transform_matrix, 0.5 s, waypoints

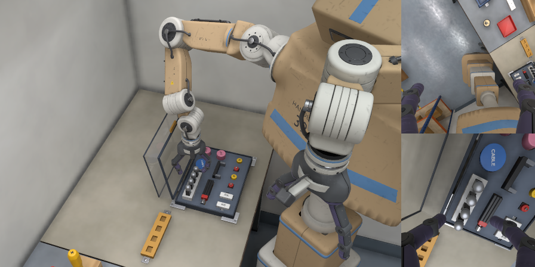R 161 -421 115, 1 0 -100, -81 58 -1, 64, tips 0 -40 146, 0 40 146. L 378 143 666, 2 0 -100, 0 -100 0, 126, tips 0 75 146, 0 -74 147. Base. Camera 766 337 1275, -46 -53 -71, -75 66 -1
right matrix: -0.584 -0.812 0.010 0.161 -0.812 0.584 -0.004 -0.421 -0.003 -0.010 -1.000 0.115; gripper: 0.064; thumb: 0.000 -0.040 0.146; index: 0.000 0.040 0.146
left matrix: 1.000 -0.001 0.017 0.378 -0.001 -1.000 -0.004 0.143 0.018 0.004 -1.000 0.666; gripper: 0.126; thumb: 0.000 0.075 0.146; index: 0.000 -0.074 0.147
base: 0.000 0.000 0.000

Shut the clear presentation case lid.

right matrix: -0.015 -1.000 -0.003 0.129 -0.988 0.015 0.157 -0.459 -0.157 0.005 -0.988 0.222
left matrix: 1.000 -0.001 0.018 0.377 -0.001 -1.000 -0.005 0.143 0.018 0.005 -1.000 0.666
